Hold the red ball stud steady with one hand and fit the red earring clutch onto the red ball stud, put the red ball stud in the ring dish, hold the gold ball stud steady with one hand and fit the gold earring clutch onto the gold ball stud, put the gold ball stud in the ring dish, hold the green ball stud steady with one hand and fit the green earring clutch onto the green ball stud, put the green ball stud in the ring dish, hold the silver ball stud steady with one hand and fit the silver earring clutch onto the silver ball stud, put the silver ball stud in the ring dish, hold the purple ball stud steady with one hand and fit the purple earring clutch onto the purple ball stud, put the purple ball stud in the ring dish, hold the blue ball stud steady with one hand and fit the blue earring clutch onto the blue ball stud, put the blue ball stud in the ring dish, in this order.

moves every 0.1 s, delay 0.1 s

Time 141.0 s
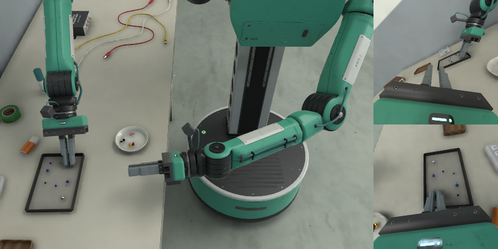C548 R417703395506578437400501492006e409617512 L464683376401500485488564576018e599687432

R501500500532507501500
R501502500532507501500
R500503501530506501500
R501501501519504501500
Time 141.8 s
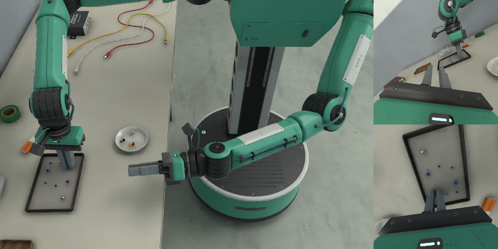C548 R417704395499599489400499505006e409629491 L464683376401500485488564576018e599687432

hold
R501499501500500500514
R501499501500500500507
R501498501498500500500
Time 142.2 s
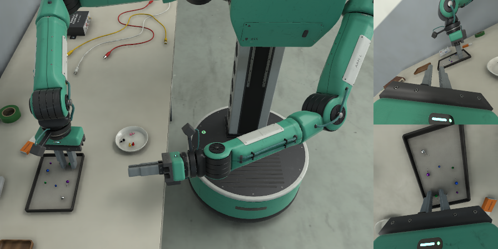C548 R417704395499599489400500505016e409629491 L464684376401500485488564576018e599687432

R501497502489498500500
R501495503480496499500
R501493504475496499500
R501494505474495499500
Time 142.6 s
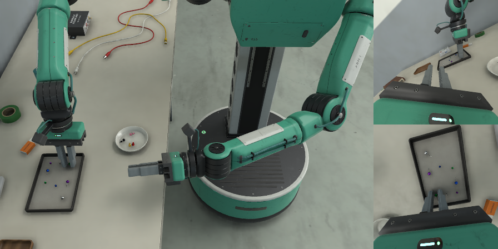C548 R417703396501594466400501501013e408622502 L464683376401500485488564576018e599687432

R502496505473495499500
R501497505473495499500
R501498505473495499500e503490520
R501499505475495499500e502495515
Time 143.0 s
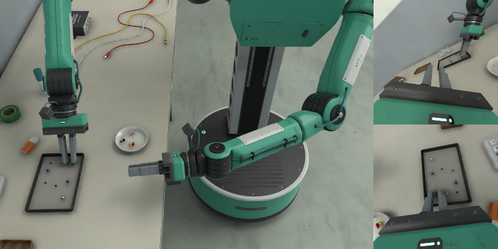C548 R417702397504578437400501494013e409616511 L464683376401500485488564576018e599687432

R502499504484497499500
hold
hold
hold
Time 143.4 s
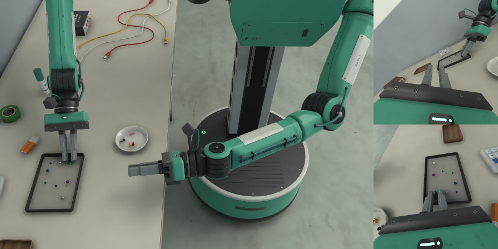C548 R417702398508564424400500490013e409614516 L464683376401500485488564576018e599687432

R502499501
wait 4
R503498501
hold
hold
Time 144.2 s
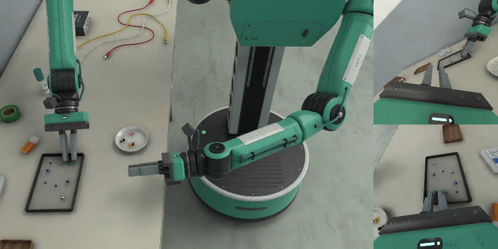C548 R417702398508565424400500490013e409614516 L464684376401500485488564576018e599687432

hold
R502500499
R502500498
R503499498
R502498500500500500487
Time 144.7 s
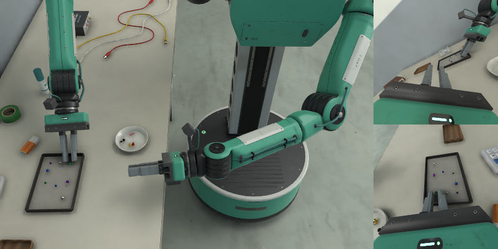C548 R417702397508565424400500490013e409615515 L464684376401500485488564576018e599687432

hold
hold
hold
R502497500
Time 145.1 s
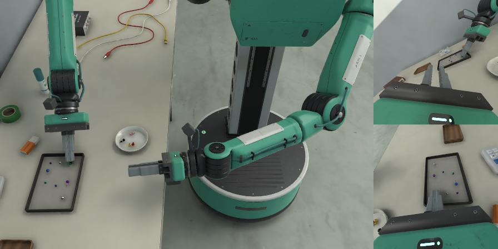C548 R417702397508565424400501490000e409615515 L464683376401500485488564576018e599687432

R503487500
R506476499
R516470493502499501500
R528469486504498501500
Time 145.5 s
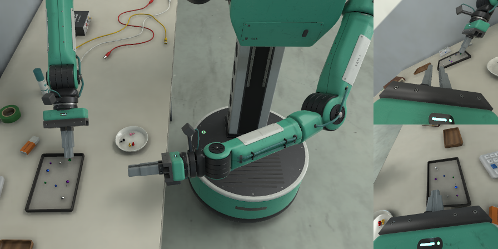C548 R418696397508565424400500490000e410613517 L464683376401500485488564576018e599687432

R536473482506498501500
R539477481507498501500
R540479480507498501500
R540479480506498501500
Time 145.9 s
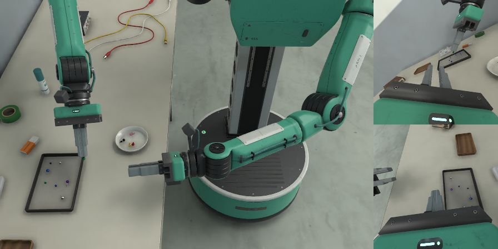C548 R433685389509572431401500487000e409616513 L464684376401500485488564576018e599687432

R541481480505498501500
R540482481504498501500
R531485485
R520489491
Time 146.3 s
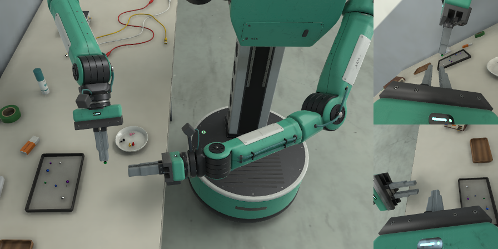C548 R451677380510577437401500484000e408624498 L464684376401500485488564576018e599687432

R510494496
hold
hold
hold
hold
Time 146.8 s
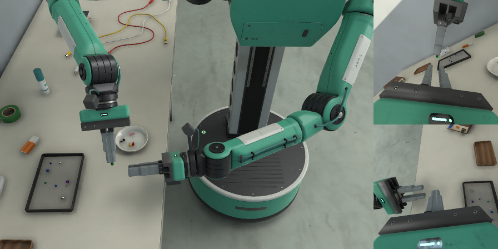C548 R453676379510577436401500484000e408625496 L464683376401500485488564576018e599687432

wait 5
R500499502
hold
hold
hold
R513498502
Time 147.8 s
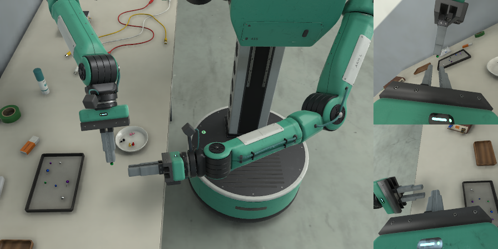C548 R453676379510577436401500484000e408624497 L464683376401500485488564576018e599687432

R524498504
R527499504
R523500502
R515501500
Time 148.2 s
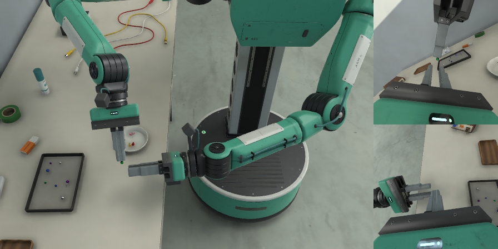C548 R460676380510577436401500484000e408626494 L464683376401500485488564576018e599687432

R507502499
R503502499
R501501499
R501500500
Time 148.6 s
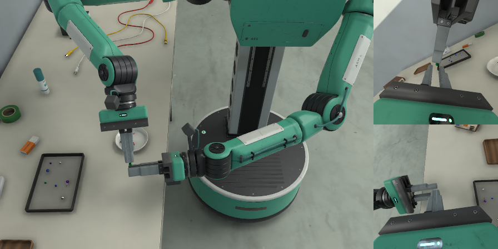C548 R464678379510577436401500485000e409627491 L464684376401500485488564576018e598687432

hold
hold
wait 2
R501500499
R501501498
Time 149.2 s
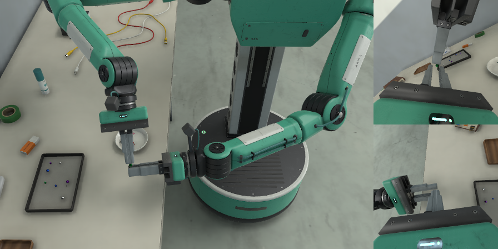C548 R464678379510577436401500484000e409628491 L464683376401500485488564576018e599687432

R502502498
R502501499
hold
hold
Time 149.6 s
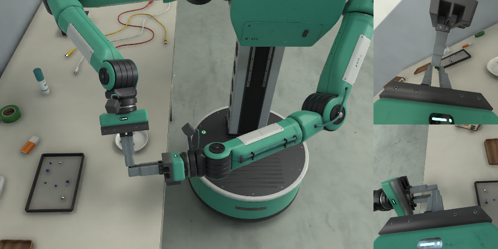C548 R464679378510577436401500484000e409628490 L464684376401500485488564576018e599687432

R501499501 L501498501500500500482
hold
hold
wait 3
R501499501500500500514
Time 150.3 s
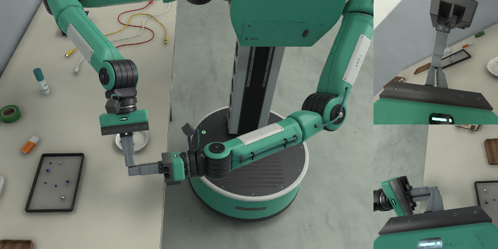C548 R464679378510577436401500484000e409628490 L464683376401500485488564576006e599687432

R501499501500500500513
hold
hold
R501495503
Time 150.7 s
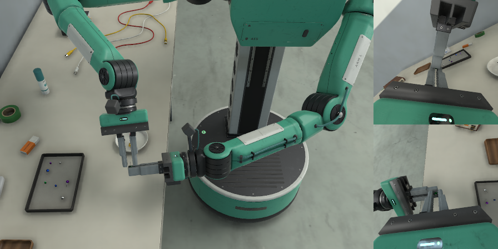C548 R464679378510577436401500484013e409628490 L464683376401500485488564576006e599687432

R500490506
R492489507
R480491505
R467498503 L501499502504500501500
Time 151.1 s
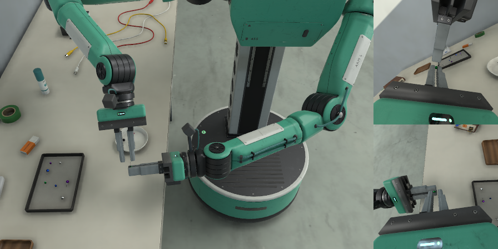C548 R460676380510577436401500484013e408626494 L464683376401500485488564576006e599687432

R455505502500501500500 L501499502511500502500
R449510502500503500500 L501499502519500503500
R447513501500504500500 L501499502526500504500
R448514501500505500500 L502499502530500504500
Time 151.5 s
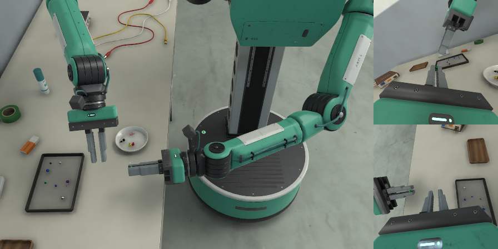C548 R439680380508577436401500488013e408622502 L464684376401500485486542590006e599687432

R448515501500507500500 L502499502531500505500
R449516501500507500500 L501499502527500504500
R450518501500507501500 L501499503519500503500e501496495
R452521501500506501500 L501499502511500502500
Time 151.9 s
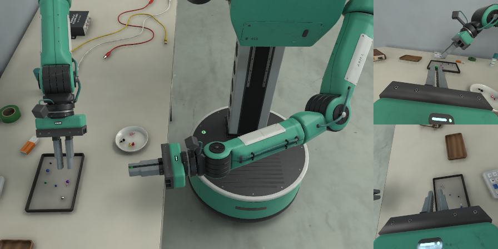C548 R417687380502577436400500497013e408621504 L464684377401500485485504599006e601685429

R457527501500505500500
R468529501500503500500
R485526501
R497516501
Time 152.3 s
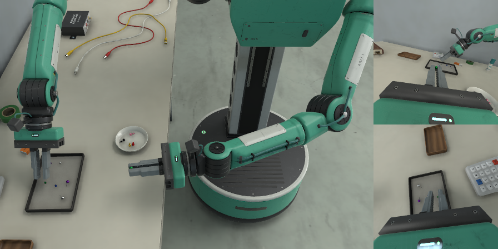C548 R403698380500577436400501501013e408622502 L464684377401500485485500599006e601685429

hold
R502500501
hold
L501498501
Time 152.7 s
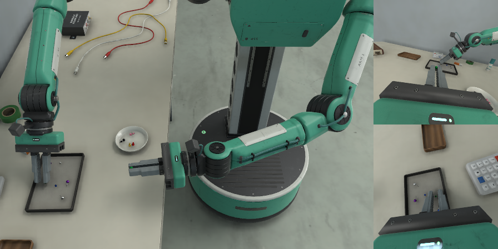C548 R403701380499577436400500502013e408623500 L464684377401500485485500599006e601685429

R501498501
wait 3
R502500500
R503501499499501501500
R503503499
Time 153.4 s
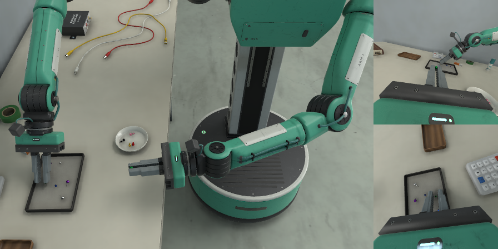C548 R403701379499577436400500502013e408624500 L464684377401500485485500599006e601685429

R503503501
R502502501
R501501501
hold
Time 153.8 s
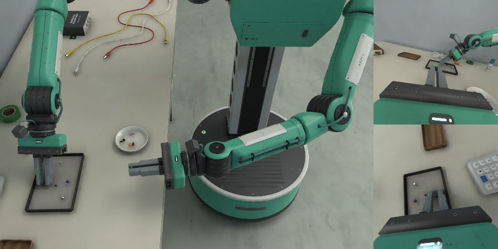C548 R404703379498576435400500503013e408624500 L464684377401500485485500599006e601685429

hold
hold
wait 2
R501499501500500500487
hold
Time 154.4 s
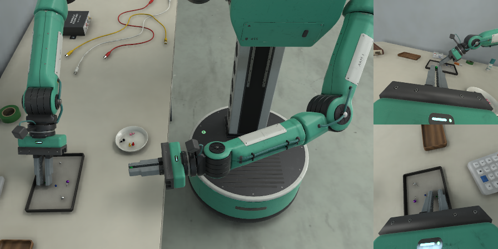C548 R404703379498576435400500502013e408624500 L464684377401500485485500599006e601685429

hold
hold
R502492501
R503481501
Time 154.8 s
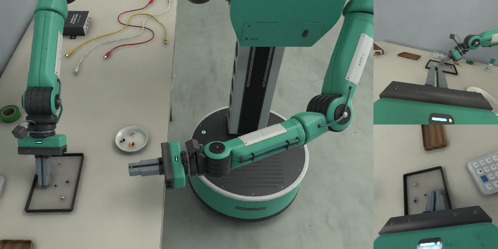C548 R404703379498576435400500502004e408624500 L464684377401500485485500599006e601685429

R511470500499499500500
R525465500497497500500
R536466501494495500500
R542470501490493499500e500494512
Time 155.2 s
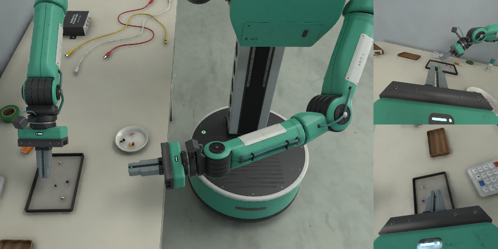C548 R411691379500574433400500500004e408620504 L464684377401500485485500599006e601685429

R544473500487492499500e500497512
R546475500486491499500
R547475501487490499500
R548477501487490500500
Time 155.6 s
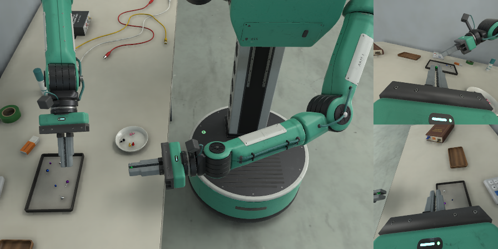C548 R429680379509561421401499488004e408618509 L464684377401500485485500599006e601685429

R549479501488491500500
R550483501491493499500
R543489501494496499500
R532498501
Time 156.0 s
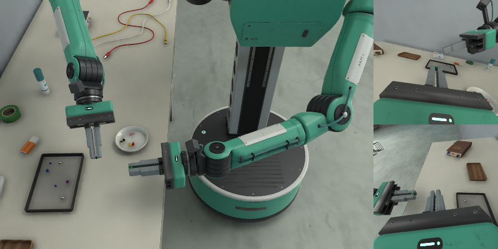C548 R447673379518550415402497478004e408619509 L464684377401500485485500599006e601685429

R520502501
hold
hold
hold
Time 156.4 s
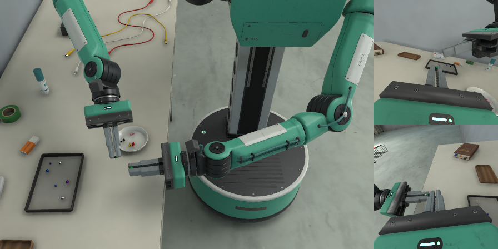C548 R456673379519548414403497477004e408621507 L464684377401500485485500599006e601685429

hold
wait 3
R511498500500499501500
R520497499
R523497498
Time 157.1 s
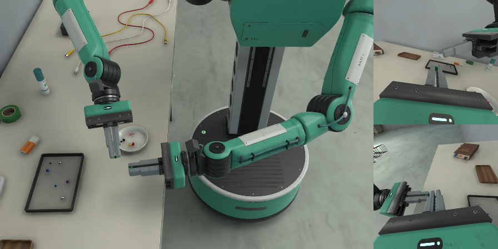C548 R457673379519548414403497476004e408621506 L464684377401500485485500599006e601685429

R519498499
R512500499
R506501500
R503502500
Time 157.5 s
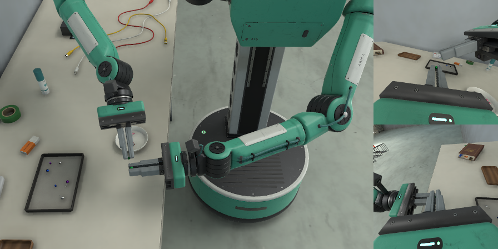C548 R464673378519548414403496476004e408623502 L464684377401500485485500599006e601685429

R502502500
R501501500
hold
hold
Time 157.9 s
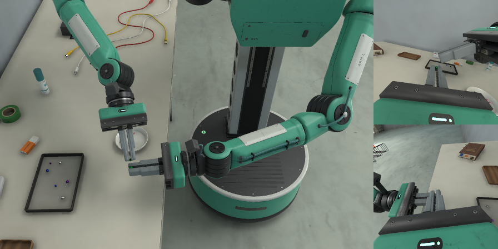C548 R464674378519548414403496476004e408624501 L464684377401500485485500599006e601685429

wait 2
R501499501
R501500500
R501501499
R501502499
R501502500
R501502500
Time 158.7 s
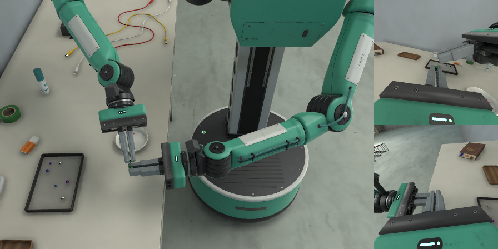C548 R464675377519548414403496476004e408624500 L464684377401500485485500599006e601685429

R501502500
hold
R501500500
hold
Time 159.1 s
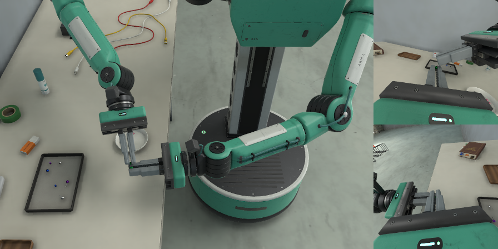C548 R464676377519548414403496476004e408624500 L464684377401500485485500599006e601685429

hold
R501500501
R501501500
hold
hold
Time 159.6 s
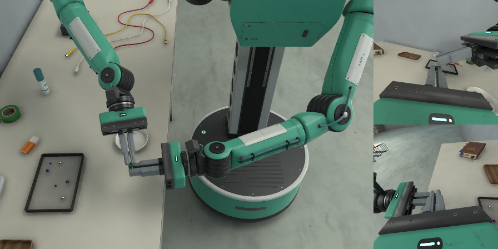C548 R464676376519548414403496476004e408625499 L464684377401500485485500599006e601685429

R501500501
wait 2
L501498501494500499500
L501498501488500498500
L501498501485500498500
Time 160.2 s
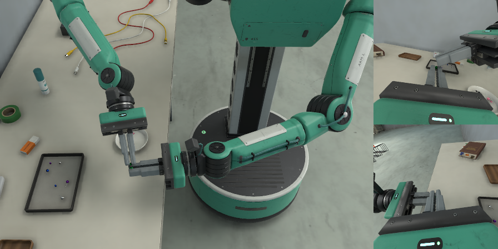C548 R464676377519548414403496476004e408625499 L464684377401500484485509598006e601685429

L501498501485500498500
L501498501485500498500
L501498501485500498500
L501498502485500498500
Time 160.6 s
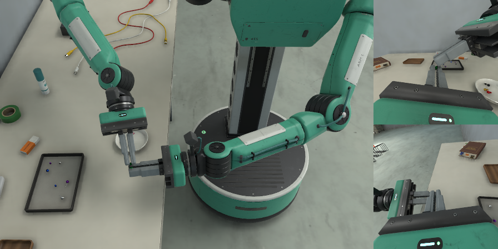C548 R464677377519548414403496476004e408625499 L464684376401500484485527595006e600686430

L501498502485501498500
L501498502490501499500
L501499502
hold
